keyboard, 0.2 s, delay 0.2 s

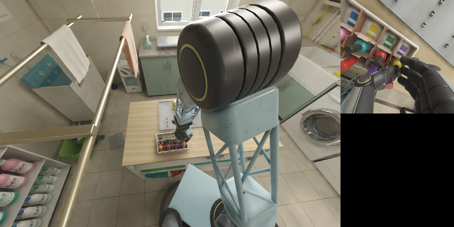R 94 789 360, 9 99 7, 78 -12 61, 12, tips 0 -19 176, 30 16 178, 0 17 179, -30 12 178. Base. Head 31 53. Camera 875, 0 80 60, 100 0 0

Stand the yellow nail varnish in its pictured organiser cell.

> f1 z2 thumb 0 -4 1 index 0 1 0 middle 0 6 1 ring 0 1 0
